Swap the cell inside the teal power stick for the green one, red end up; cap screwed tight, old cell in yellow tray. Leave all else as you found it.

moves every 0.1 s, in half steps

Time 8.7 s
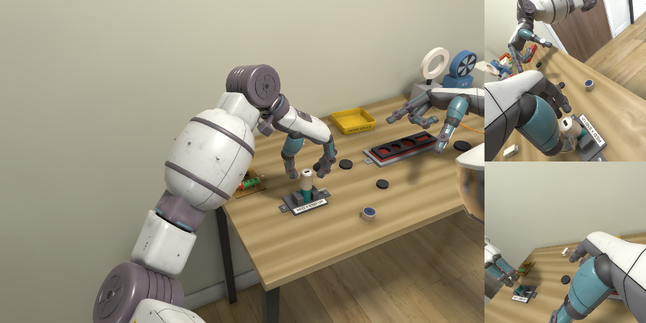C538 R598624428427557463455500589085t521486652i521629653m508554593e720636344 L531635409500600500402500481039t521473653i534413654m509413654e450636330

L500532500t500495500i500505500m500505500
L500518502t500495500i500505500m500505500
Lt500495500i500505500m500505500
Lt500495500i500505500m500505500
Lt500495500i500505500m500505500
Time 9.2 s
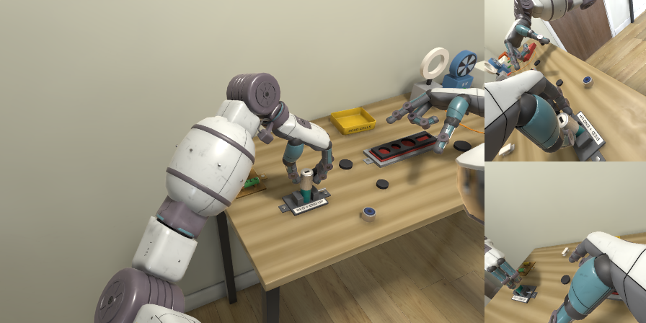C538 R599624428427557463455500589085t521486652i521629653m508554593e720636344 L531638409500600500402500481024t521466654i534421655m509421654e450639329

Lt500495500i500505500m500505500
Lt500500499i499500500m500505500
Lt500493498i499503499m500502499
Lt502480494i499509497m500507496
Lt503470490i498514495m499511494
Lm499512495
Lt503471490i498514495
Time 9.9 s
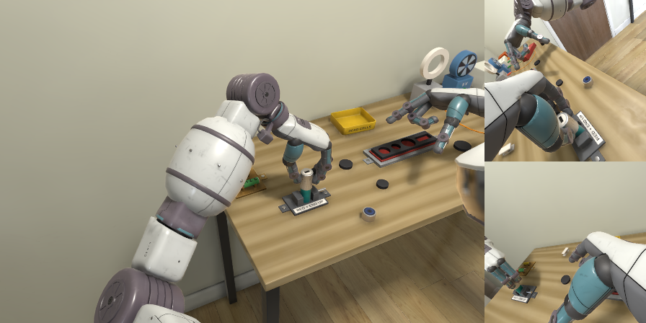C538 R598624428427557463455500589085t521486652i521629653m508554593e720636344 L531639409500600500402500481019t521463653i534423654m508424654e450639329

L500498500500488500500
L500498500500472500500m500512494
L500498498500444500500t504470489i497514495m500513494
L500498498500416500500t505469489i497515495
L500498500502396500500m499514494e486528468
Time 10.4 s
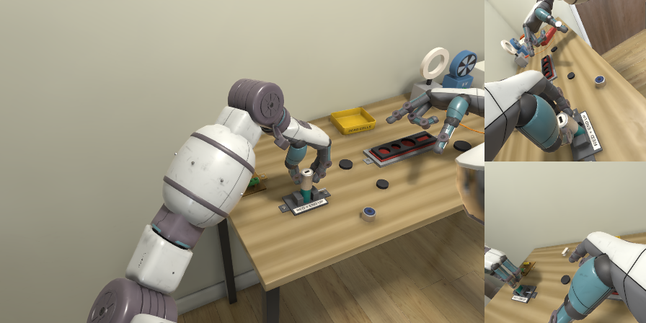C538 R598624428427557463455500589085t521486652i521629653m508554593e720636344 L531639409500600499415499448018t519462653i534423654m509424654e447640324

L500498500502390498500t507469489
L500498500502388498500
L502500500500386500500
L502500500500384502500
L502498500500384502500
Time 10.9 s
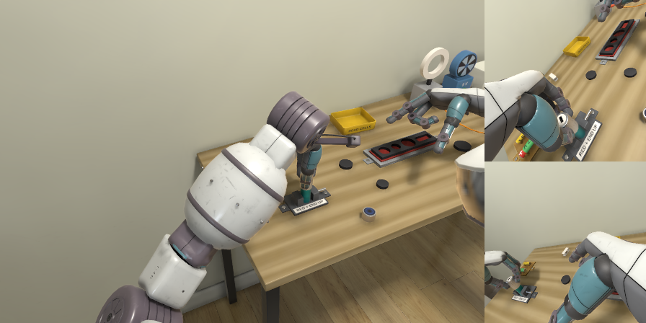C538 R598624428427557463455500589085t521486652i521629653m508554593e720636344 L531638409501600499495499400018t520462653i534423654m508425654e451645325

L502498500502408502500
L502498500502450502500
hold
hold
hold
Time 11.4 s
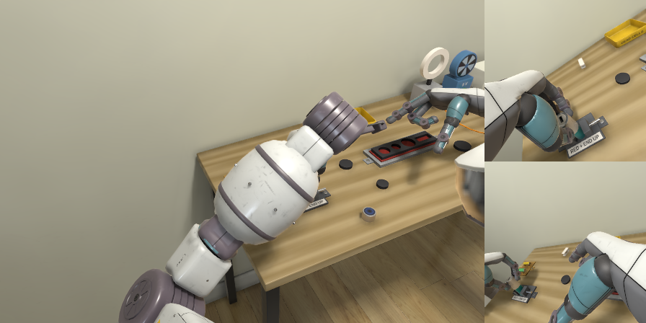C538 R598624428427557463455500589085t521486652i521629653m508554593e720636344 L531638409501600501536500407018t520462653i534423654m508425654e458645331

hold
hold
Lt507468489
hold
Lt504480494i498510497m500508496
L502500500t500497499i500502499m500501499e495490503
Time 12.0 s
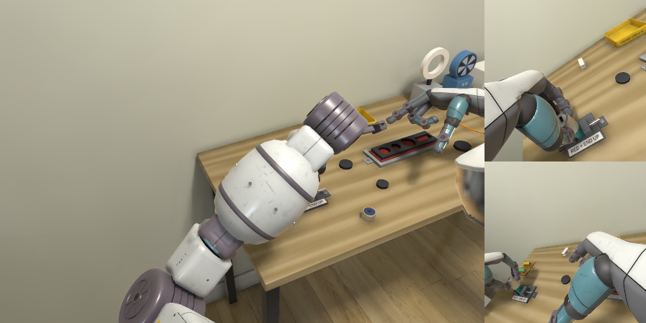C538 R598624428427557463455500589085t521486652i521629653m508554593e720636344 L531638409501600501536501407018t521463653i534423654m508425654e458645332

Lt499500500i500499500m500499500e489480502
L502500502t500501500e485474503
L499498506i500499500m500499500e485474503
L498496508t500500499e485474503
L498494510t500502499i500496500m500496500e485470505
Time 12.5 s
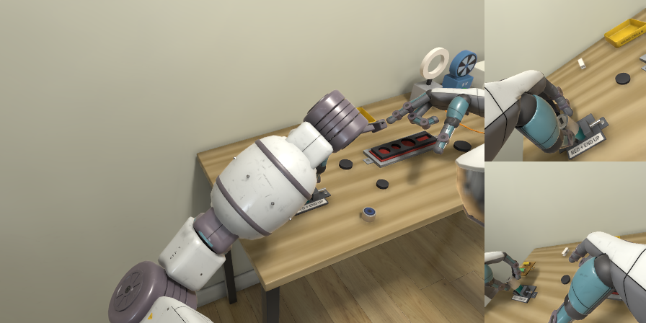C538 R599624428427557463455500589085t521486652i521629653m508554593e720636344 L531638410500600501536500407025t520467653i534421654m508422654e455639332

L499494512t501505499i500493500m500492500e487470505
L501492515t502507499i499490500m501489500e490468508
L505490517t503506499i499492500m501491500e496468511
L508492520500506500500t503504500e492464510
L513494523500520500500i500498500e483464503
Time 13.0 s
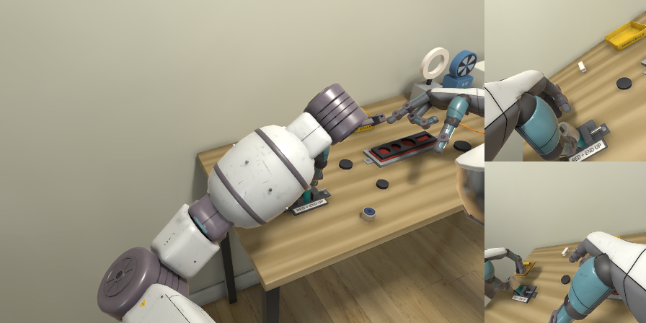C538 R598624428427557463455500589085t521486652i521629653m508554593e720636344 L531637413500600500535500406049t521480653i534410654m509410654e452632334

L513496525500534500500t502497500i500499500m500499500e480474496
L511498523498540500500t501495500e484488490
L510500521500540498500t499492500e486498489
L508498518500540498500t498491500
L505500515500540498500t496491499
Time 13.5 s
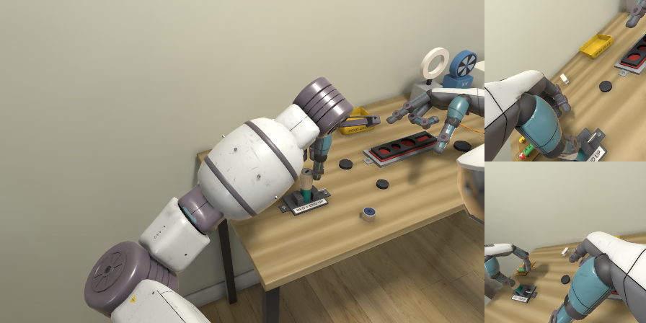C538 R599624428427557463455500589085t521486652i521629653m508554593e720636344 L535636419500600500504500400048t526478654i534409654m509409654e449628333

L503500515500542500500t494493499
L499500512500542500500t493496499
L498500510500542500500t492498500
L495500505500540498500t492502500
L493502503500540498500t493505500
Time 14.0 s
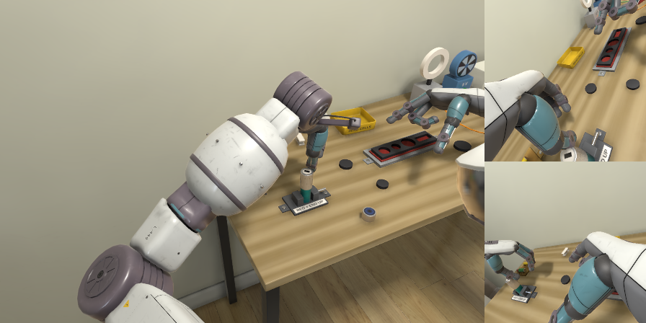C538 R599624428427557463455500589085t521486652i521629653m508554593e720636344 L536636422499600500470500405037t522467652i534409654m509409654e447628331

L492502498500542498500t495507500
L493502494500542498500t497509501e485498485
L492502488500542500500t499510501
L493502484500542500500t500510501
L496502481500540500500t502510501
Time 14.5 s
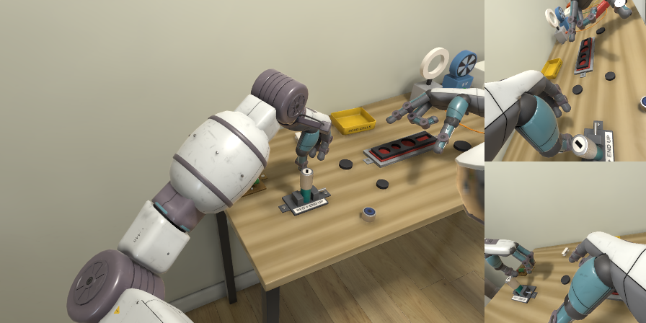C538 R598624428427557463455500589085t521486652i521629653m508554593e720636344 L535636420499600500438500421042t516472652i534409654m509409654e444627328

L498502479500540498500t504509501
L501502478500540498500t506507501
L501502476498540500500t507504501
L503502474498540500500t508501501
L505502475498540500500t508498501
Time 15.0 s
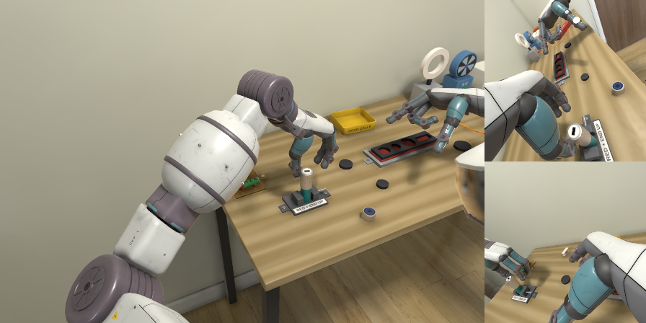C538 R598624428427557463455500589085t521486652i521629653m508554593e720636344 L534636415500600500415500447052t518482653i534409654m509409654e444628328

L507502475500538500500t507496501
L510502473500538500500t507493500
L512502474498540500500t505491500
L513502476498540500500t504490499
L515502479498540500500t502489499
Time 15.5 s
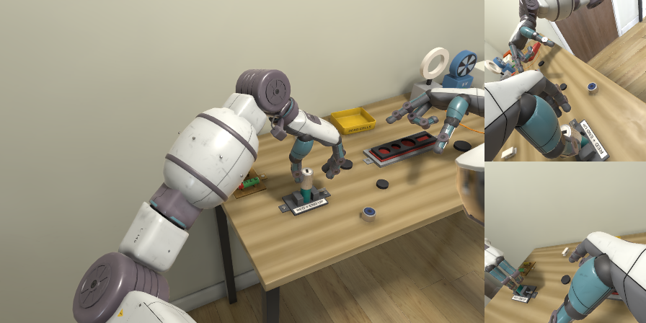C538 R598624428427557463455500589085t521486652i521629653m508554593e720636344 L536636409500600500402500479052t525482654i534409654m509409654e446629329

L515502479500540500500t500488499e515494517
L514502481500540500500t497488499
L515500485500540500500t495489499
L517500487498540500500t494491499
L514500491498540502500t493495499
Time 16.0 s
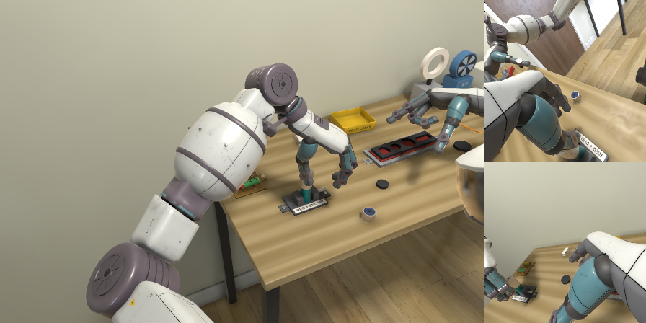C538 R598624428427557463455500589085t521486652i521629653m508554593e720636344 L539636404501600501401501514041t527471653i534409654m509409654e450628334

L511502486500540502500t493498499
L506502471500542502500t492500499
L490500461500542502500t493503500e497486503
L459500473500542502500t498505500e475458495
L437498499500540502500t502505501e466430497
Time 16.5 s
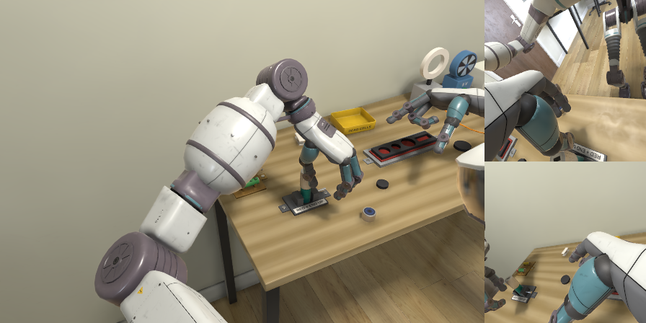C538 R599624428427557463455500589085t521486652i521629653m508554593e720636344 L538636397500600501412500547041t518470653i534409654m509409654e451625336

L437500529498540500500t503504501e479414510
L461502551498540502500e507410532
L491508563498540502500t501501500e535412548
L513510556500534502500e543426548
L513506534
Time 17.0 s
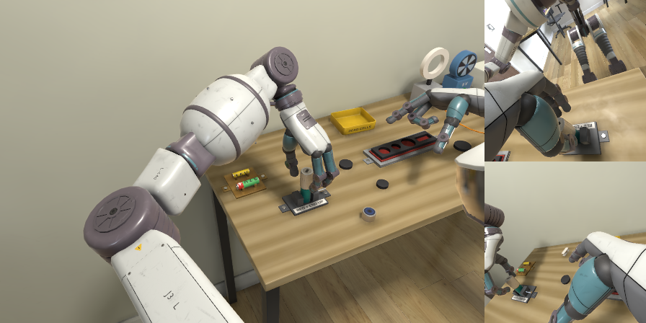C538 R599624429427557463455500589085t521486652i521629653m508554593e720636344 L530637408501600499433501574045t521474653i534409654m509409654e454604344

L504502509502506502500
hold
hold
hold
hold
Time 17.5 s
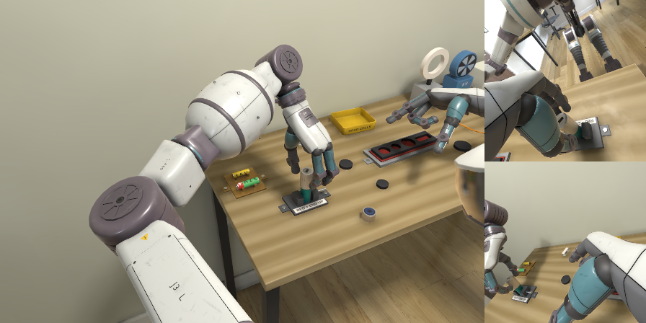C538 R598624428427557463455500589085t521486652i521629653m508554593e720636344 L531637409500600500434500576045t521475653i534409654m509409654e455603345

Lt500499500i500501500m500501500
Lt500495500i500504500m500504500e498492500
Li500505500e496484499
Lt500496500i500505500m500504500
Lt500496500i500505500m500504500
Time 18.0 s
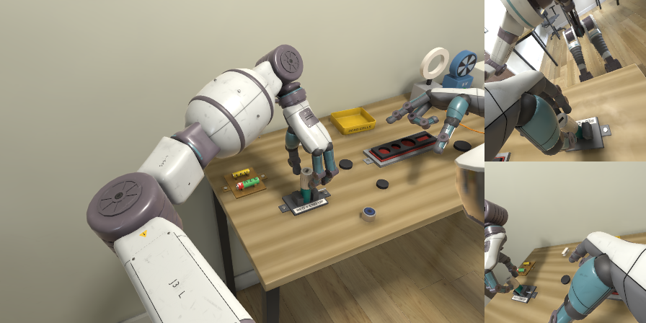C538 R598624428427557463455500589085t521486652i521629653m508554593e720636344 L531637409500600500435500576036t521470653i534414654m509413654e455600345

Lt500496500i500505500m500504500
Lt500496500i500505500m500504500
Lt500496500i500505500m500504500
Lt500496500i500505500m500504500
Lt500496500i500502500m500504500
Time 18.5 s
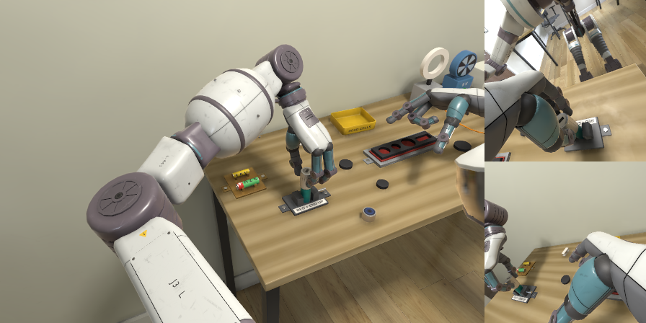C538 R599624428427557463455500589085t521486652i521629653m508554593e720636344 L531637409500600500434500576024t522465653i534421655m509420654e455601345

Lt500501500i500499500m500504500
Lm500504501
Lt500492498i499505499m500502499
Lt501485496i499509498m500505497
Lt501483496i499509498m500506497
Lt501485496
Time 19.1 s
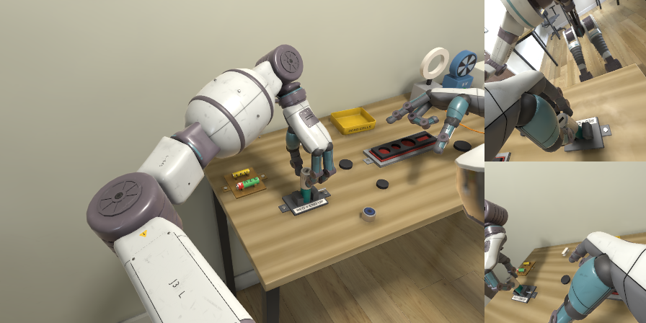C538 R598624428427557463455500589085t521486652i521629653m508554593e720636344 L531637409500600500434500576020t522463653i534422655m509422654e455601345

hold
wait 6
L500496500e498486500
L500492500e496478499
Le496480499
Lt502484496i498509497m499507497
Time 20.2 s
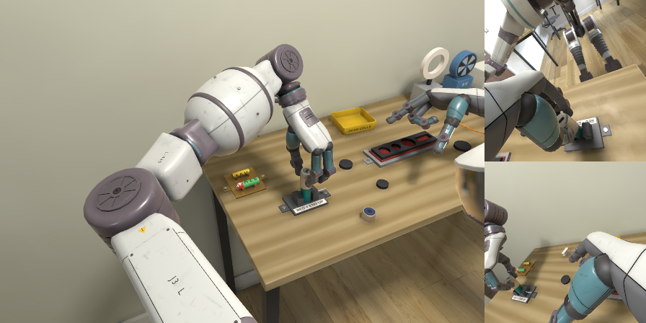C538 R598624428427557463455500589085t521486652i521629653m508554593e720636344 L531637409500600500434500575020t521463653i534422655m509422654e454598345

Lt502481495i498510497m499508497
Lt502480494i498511496m499509496
L500494500
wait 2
L500494500500488500500
L500494500500468500500
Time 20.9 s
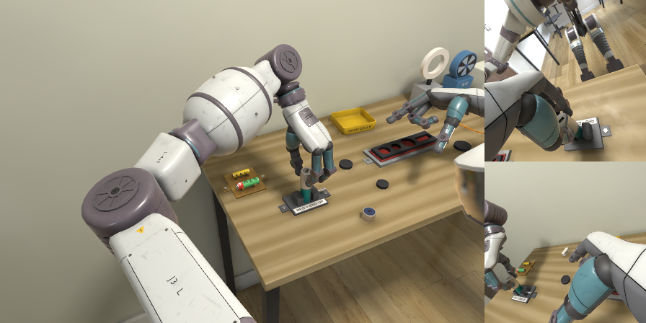C538 R599624429427557463455500589085t521486652i521629653m508554593e720636344 L531637409500600500431500572019t522462653i534422655m508422654e454598344

L500494500500438500500e453502461
L500494498502410500500
L498494498502392498500e416496423
L498494498503388497500
L500492498501394496500e427476421
